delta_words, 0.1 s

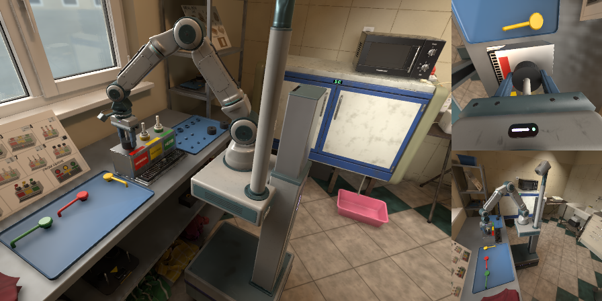R -395 525 892, 0 100 0, -88 0 48, 55. Base. Camera 1483, 2 52 85, 100 -5 0

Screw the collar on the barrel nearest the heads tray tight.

R down 1 away 1 cw 28 close 10 B500500500
